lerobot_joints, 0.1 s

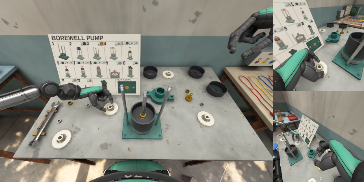R joints 49 83 -19 104 128 -83 0, 400 -292 314, -31 44 -84, 82 58 0, 16, tips 15 31 124, 24 62 125, 7 62 126, -10 40 66, -22 40 59. L joints 52 77 -69 122 98 -34 9, 385 136 47, -28 -47 -84, -86 50 0, 20, tips 15 -22 124, 16 -72 126, 6 -43 74, -10 -40 66, -22 -39 59. Torso joints 265. Base. Head 0 45. Camera 125 0 473, 63 0 -78, 0 -100 0
{"right_j1.pos": 49.3, "right_j2.pos": 83.0, "right_j3.pos": -19.0, "right_j4.pos": 103.7, "right_j5.pos": 127.5, "right_j6.pos": -83.2, "right_j7.pos": -0.3, "right_grip.pos": 17, "right_thumb_x.pos": 14.7, "right_thumb_y.pos": 31.1, "right_thumb_z.pos": 124.4, "right_index_x.pos": 24.0, "right_index_y.pos": 62.1, "right_index_z.pos": 124.9, "right_middle_x.pos": 6.6, "right_middle_y.pos": 62.1, "right_middle_z.pos": 125.5, "right_ring_x.pos": -10.0, "right_ring_y.pos": 40.2, "right_ring_z.pos": 65.9, "right_little_x.pos": -21.7, "right_little_y.pos": 39.5, "right_little_z.pos": 59.2, "left_j1.pos": 51.8, "left_j2.pos": 76.9, "left_j3.pos": -68.6, "left_j4.pos": 122.1, "left_j5.pos": 98.4, "left_j6.pos": -34.0, "left_j7.pos": 9.4, "left_grip.pos": 21, "left_thumb_x.pos": 15.2, "left_thumb_y.pos": -22.1, "left_thumb_z.pos": 124.2, "left_index_x.pos": 15.6, "left_index_y.pos": -71.5, "left_index_z.pos": 125.5, "left_middle_x.pos": 5.8, "left_middle_y.pos": -43.1, "left_middle_z.pos": 74.4, "left_ring_x.pos": -9.8, "left_ring_y.pos": -40.3, "left_ring_z.pos": 66.1, "left_little_x.pos": -21.6, "left_little_y.pos": -39.4, "left_little_z.pos": 59.2, "t1.pos": 264.7, "forward.pos": 0.0, "left.pos": 0.0, "turn_left.pos": 0.0, "pan.pos": 0.1, "tilt.pos": 45.0}

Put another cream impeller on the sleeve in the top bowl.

{"right_j1.pos": 49.3, "right_j2.pos": 83.0, "right_j3.pos": -19.0, "right_j4.pos": 103.7, "right_j5.pos": 127.5, "right_j6.pos": -83.3, "right_j7.pos": -0.3, "right_grip.pos": 16, "right_thumb_x.pos": 14.7, "right_thumb_y.pos": 31.2, "right_thumb_z.pos": 124.4, "right_index_x.pos": 24.0, "right_index_y.pos": 62.2, "right_index_z.pos": 124.9, "right_middle_x.pos": 6.6, "right_middle_y.pos": 62.0, "right_middle_z.pos": 125.6, "right_ring_x.pos": -10.0, "right_ring_y.pos": 40.2, "right_ring_z.pos": 66.0, "right_little_x.pos": -21.4, "right_little_y.pos": 39.5, "right_little_z.pos": 58.9, "left_j1.pos": 51.5, "left_j2.pos": 76.5, "left_j3.pos": -68.7, "left_j4.pos": 121.6, "left_j5.pos": 98.3, "left_j6.pos": -33.7, "left_j7.pos": 9.0, "left_grip.pos": 21, "left_thumb_x.pos": 15.4, "left_thumb_y.pos": -21.9, "left_thumb_z.pos": 124.3, "left_index_x.pos": 15.5, "left_index_y.pos": -71.5, "left_index_z.pos": 125.5, "left_middle_x.pos": 5.7, "left_middle_y.pos": -43.2, "left_middle_z.pos": 73.7, "left_ring_x.pos": -9.8, "left_ring_y.pos": -40.3, "left_ring_z.pos": 66.2, "left_little_x.pos": -21.6, "left_little_y.pos": -39.1, "left_little_z.pos": 59.1, "t1.pos": 264.7, "forward.pos": -0.2, "left.pos": 0.0, "turn_left.pos": 0.0, "pan.pos": 0.0, "tilt.pos": 44.9}
